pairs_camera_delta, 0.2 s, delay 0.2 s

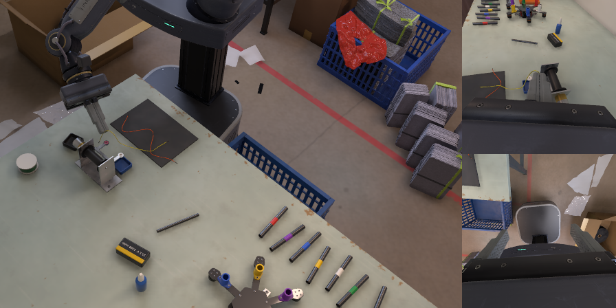R -337 -445 1360, -13 60 79, -84 -48 23, 110. L -309 -63 1219, 43 90 -2, -83 38 -42, 0. Camera 1882, 13 -60 -79

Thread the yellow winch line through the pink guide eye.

R: position x=+0 y=+0 z=+0 rotation rx=+0.0 ry=+0.0 rz=+0.0 | L: position x=+17 y=-3 z=+10 grip=+1
